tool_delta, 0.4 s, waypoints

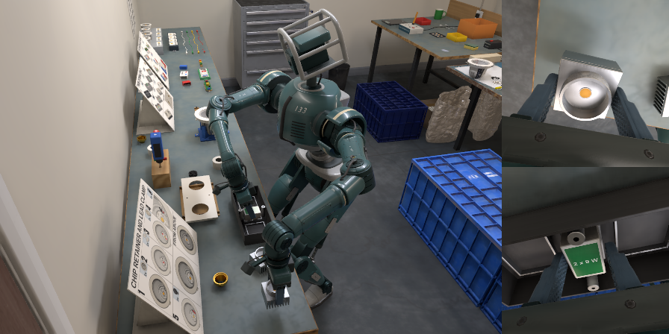R -2 930 1058, 30 95 7, -23 0 97, 47. L 66 880 671, 1 100 0, -23 0 97, 63. Base. Camera 971, 0 57 82, 100 0 0

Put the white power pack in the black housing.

R506615428503514514514 L486638478500500500490
